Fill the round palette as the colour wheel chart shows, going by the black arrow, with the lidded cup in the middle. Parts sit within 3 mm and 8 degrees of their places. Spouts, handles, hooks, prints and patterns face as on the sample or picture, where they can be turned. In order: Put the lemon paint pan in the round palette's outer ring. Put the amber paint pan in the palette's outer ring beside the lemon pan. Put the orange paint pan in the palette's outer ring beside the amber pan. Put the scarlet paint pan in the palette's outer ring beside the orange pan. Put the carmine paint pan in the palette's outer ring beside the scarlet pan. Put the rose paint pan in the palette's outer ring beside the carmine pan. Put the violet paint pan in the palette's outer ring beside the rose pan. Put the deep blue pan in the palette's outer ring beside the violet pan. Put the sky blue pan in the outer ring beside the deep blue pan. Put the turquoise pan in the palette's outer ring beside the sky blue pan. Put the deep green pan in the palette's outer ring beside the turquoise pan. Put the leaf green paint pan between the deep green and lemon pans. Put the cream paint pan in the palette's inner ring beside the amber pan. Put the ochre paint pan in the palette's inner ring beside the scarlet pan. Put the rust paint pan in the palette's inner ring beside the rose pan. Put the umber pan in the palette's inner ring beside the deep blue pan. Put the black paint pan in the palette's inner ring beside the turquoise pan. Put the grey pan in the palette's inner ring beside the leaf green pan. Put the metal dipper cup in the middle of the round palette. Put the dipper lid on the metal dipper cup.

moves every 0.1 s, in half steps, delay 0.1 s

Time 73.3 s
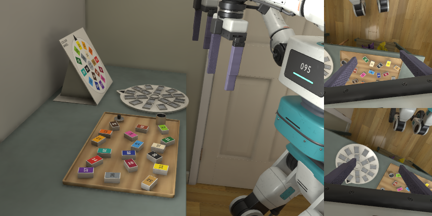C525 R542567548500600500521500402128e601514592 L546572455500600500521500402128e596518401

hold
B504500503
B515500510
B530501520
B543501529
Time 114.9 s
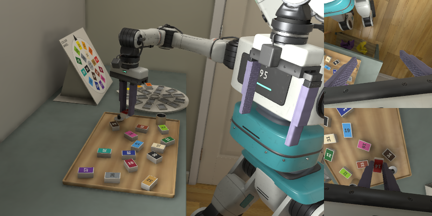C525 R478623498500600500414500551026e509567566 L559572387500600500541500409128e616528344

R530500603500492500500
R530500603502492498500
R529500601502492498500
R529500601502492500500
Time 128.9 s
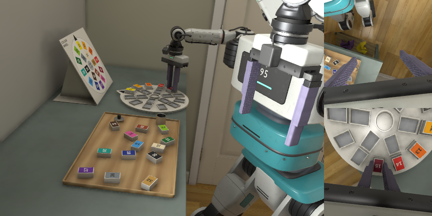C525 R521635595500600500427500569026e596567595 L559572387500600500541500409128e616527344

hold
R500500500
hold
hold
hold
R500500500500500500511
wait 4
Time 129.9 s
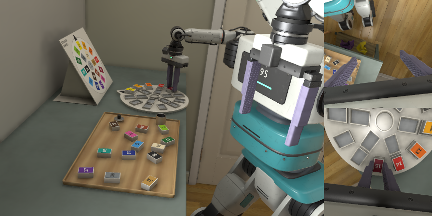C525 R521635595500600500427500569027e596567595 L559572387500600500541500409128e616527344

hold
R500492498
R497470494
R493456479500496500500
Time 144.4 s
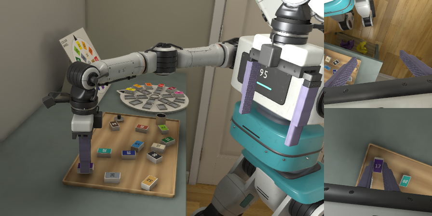C525 R457631424500600500487500599026e505566482 L559572387500600500541500409128e616528344

R530466566500464498500
R539486581500456498500
R544498590500452498500
R545500596502448498500
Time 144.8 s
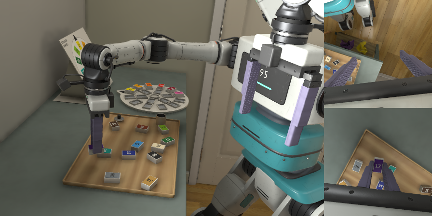C525 R463623437499600500462500592026e496564505 L559572387500600500541500409128e616528344

R547500598502446498500
R549500598502446498500
R549502598502446498500
R549502598502446498500
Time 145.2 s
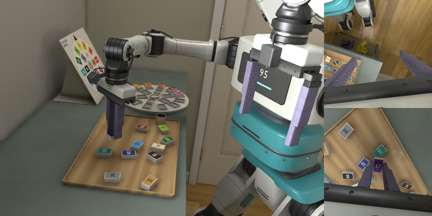C525 R473623458499600499429500570026e495566530 L559572387500600500541500409128e616528344

R549500598502446498500
R549500598502444498500
R549502598502444498500
R549502598502446498500
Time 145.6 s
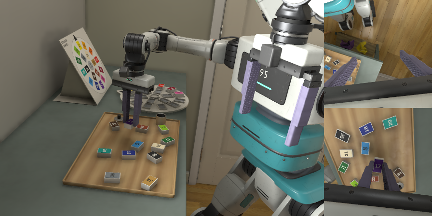C525 R484623479499600499407499536026e501567552 L559572387500600500541500409128e616528344

R549500598502446498500
R549500598502446498500
R549500598502446498500
R549500598502446498500
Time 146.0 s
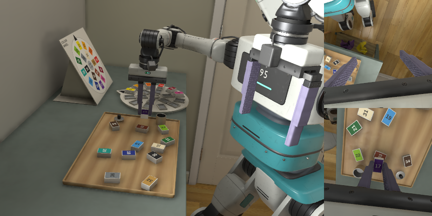C525 R494623500499600499400499495026e515568572 L559572387500600500541500409128e616528344

R549500598502444498500
R551502597502444498500
R551500595502446500500
R551500595502446500500e627498550
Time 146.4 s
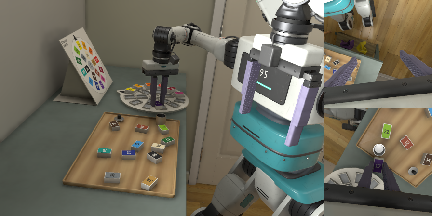C525 R505623522500600499411499455026e537566590 L559572387500600500541500409128e616528344

R549500596502446498500e631504537
R549500596502446498500e633506522
R551500595502446500500e637508510
R551502595502446500500e633514494
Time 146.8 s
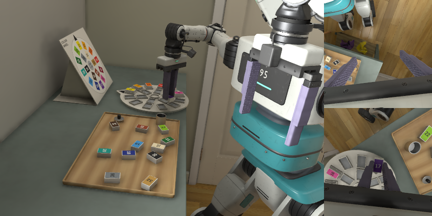C525 R516623543500600500436500423026e567566598 L559572387500600500541500409128e616528344

R548506590502450500500
R542514581502456498500
R531524560502468500500
R517530534502480500500
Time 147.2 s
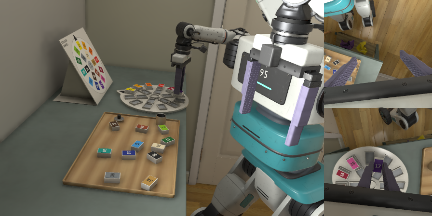C525 R527625562500600499468499405026e594569595 L559572387500600500541500409128e616528344

R506522515502488500500
hold
R500502500
hold
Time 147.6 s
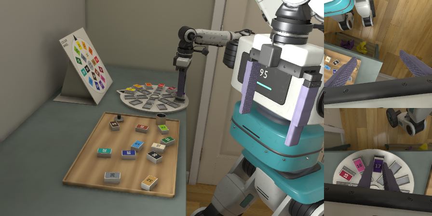C525 R529629567500600500478500402026e599569593 L559572387500600500541500409128e616528344

hold
R500506500
R498516500
R498522500e500508500
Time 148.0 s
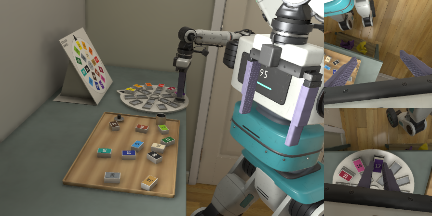C525 R529631567500600500478500402026e599569593 L559572387500600500541500409128e616528344

R498520498
R498516500
R500512500
R500508500
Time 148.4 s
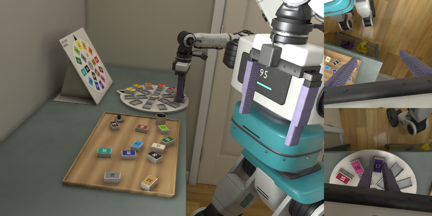C525 R529635567500600500478500402026e599570593 L559572387500600500541500409128e616528344

hold
hold
R500500500
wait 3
R500500500500500500511
hold
hold
